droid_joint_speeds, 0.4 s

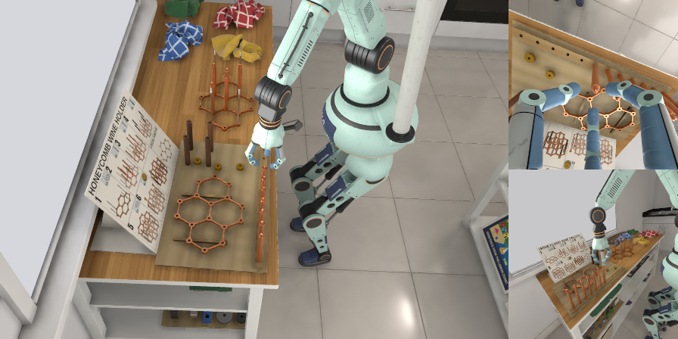R joints -38 21 111 -8 42 -27, 342 278 182, 0 -1 -100, 33 95 -1, 39, tips 0 -28 146, 24 14 146, -24 14 147. Torso joints 268. Base. Camera 570 1184 1189, -14 -65 -75, -99 15 6

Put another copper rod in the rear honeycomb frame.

[-0.02, 0.03, -0.01, -0.01, -0.02, 0.02, 0.72, 0.000, 0.000, 0.000, 0.000, 0.000, 0.000, 0.000, 0.000, 0.000, 0.000, 0.000, 0.000, 0.000]
